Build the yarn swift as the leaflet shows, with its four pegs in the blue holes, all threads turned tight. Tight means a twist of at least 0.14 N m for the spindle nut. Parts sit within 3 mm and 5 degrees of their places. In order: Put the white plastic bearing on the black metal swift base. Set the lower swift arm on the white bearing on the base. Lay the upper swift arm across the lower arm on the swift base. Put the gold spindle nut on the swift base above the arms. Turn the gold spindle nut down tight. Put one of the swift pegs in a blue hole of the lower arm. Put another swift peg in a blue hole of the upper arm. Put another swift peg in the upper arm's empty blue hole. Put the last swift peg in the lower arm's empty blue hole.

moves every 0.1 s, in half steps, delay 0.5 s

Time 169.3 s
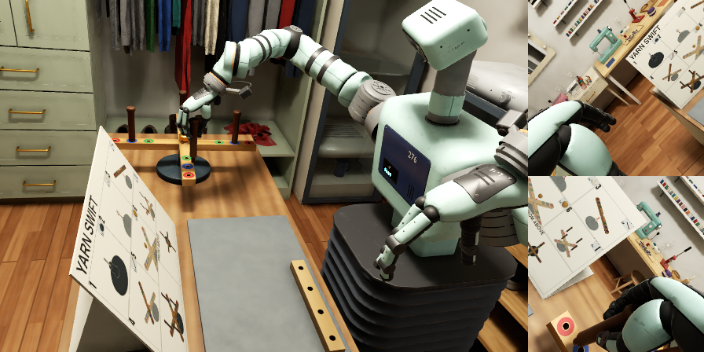C530 R474604481500600500409500458012t513527604i520552605m505552605e533559555 L554562330500600500597500523080t513510603i518411604m503410605e643548334

hold
hold
R502496500
hold
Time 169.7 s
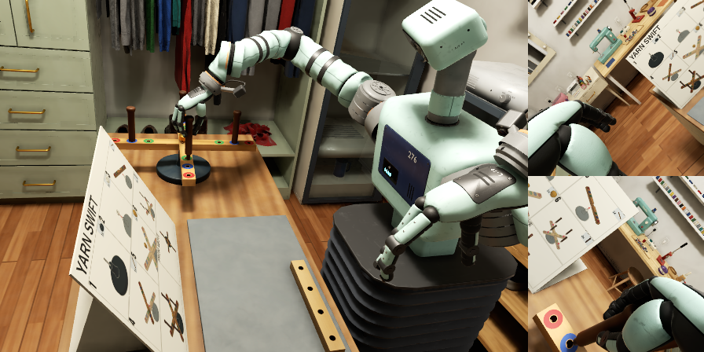C530 R472605483500600500408500460012t513527604i520552605m505552605e533559556 L554562330500600500597500523080t513510603i518411604m503410605e643548334

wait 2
R502510502
R502522502e496504496
R502520500e496500494
R502514500e498504500
R502512502
R502510502
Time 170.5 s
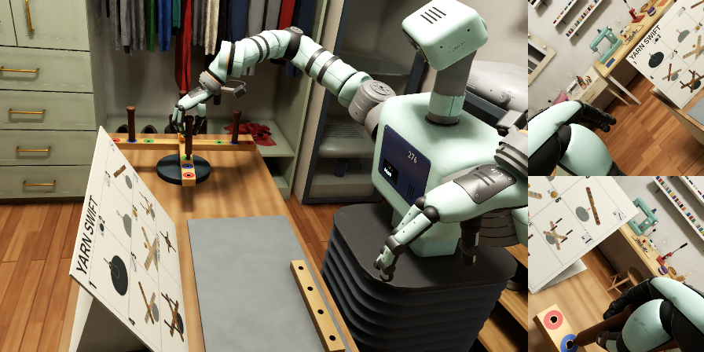C530 R472606483500600500408500460012t513527604i520552605m505552605e533560556 L554562330500600500597500523080t513510603i518411604m503410605e643548334

R502506502
hold
hold
hold
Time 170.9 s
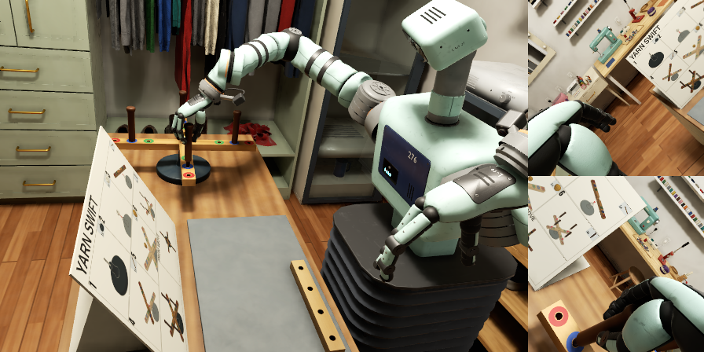C530 R472610483500600500409500460012t513527604i520552605m505552605e533560556 L554562330500600500597500523080t513510603i518411604m503410605e643548334

R502504502
R504512502
R506510504
R508506504t500505498i500497499m500498499
Rt500502500i500499500m500499500
